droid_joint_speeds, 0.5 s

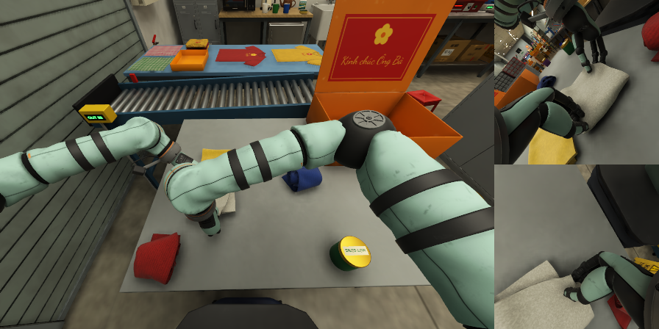R joints 108 17 -86 101 116 -92 -60, 399 94 31, 60 14 -79, -77 -18 -62, 11, tips 13 27 105, 18 50 106, 4 52 106. L joints 75 65 -65 97 139 -73 -45, 504 158 29, -1 -5 -100, 19 98 -5, 8, tips 13 -29 105, 18 -50 105, 4 -50 105. Torso joints 149. Base. Head 0 36. Camera 212 2 474, 64 0 -77, 0 -100 0

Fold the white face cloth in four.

[0.01, 0.01, 0.00, 0.00, 0.01, 0.00, 0.00, 1.00, 0.000, 0.016, -0.001, 0.000, -0.019, -0.004, 0.000, -0.021, -0.002, 0.00, 0.00, 0.00, 0.00, 0.00, 0.00, 0.00, 0.90, 0.000, 0.000, 0.000, 0.000, 0.000, 0.000, 0.000, 0.000, 0.000, 0.000, 0.000, 0.000, 0.000, 0.00, 0.00]
